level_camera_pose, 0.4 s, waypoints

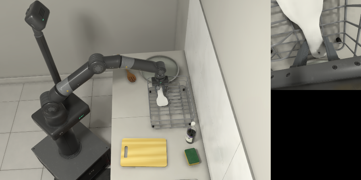R 84 1576 1264, 0 100 0, -100 0 -9, 41. Camera 1630, -4 78 63, 100 6 0
R521894566500600500400500491041

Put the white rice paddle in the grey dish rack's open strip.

R521898566500600499400500491031
